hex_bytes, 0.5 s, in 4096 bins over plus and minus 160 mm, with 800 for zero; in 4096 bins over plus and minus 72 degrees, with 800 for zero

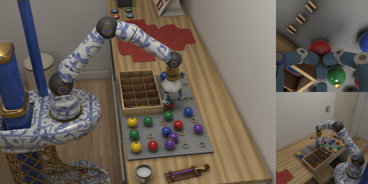R 158 1133 1324, 0 100 0, 37 0 -93, 7, tips 0 -14 132, 9 5 132, -9 5 132. Base. Camera 1191, 0 63 78, 100 0 0

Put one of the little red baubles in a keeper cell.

66B6934F57FD7FB7F6FFF8008138057E97EC7F581F7F67F4800800800
